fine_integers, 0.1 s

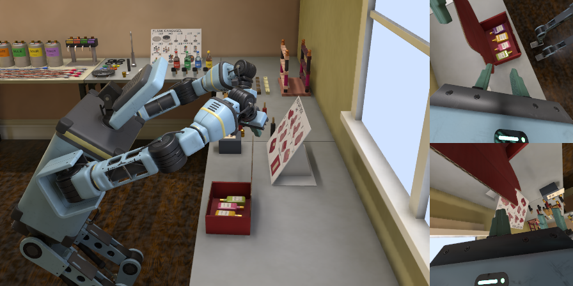R 670 38 330, 28 53 -80, -88 48 1, 0. L 599 190 318, -9 -53 -84, -83 51 -24, 40. Base. Camera 645 -1529 1010, -8 91 -42, 100 8 -2
66974,3751,33045,-13005,21942,4461,0,59861,18996,31784,12505,-24240,6412,3966,0,0,0

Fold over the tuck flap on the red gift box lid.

66950,3687,33082,-12983,21904,4398,35,61056,18071,30648,13989,-22709,6665,3966,0,2,0
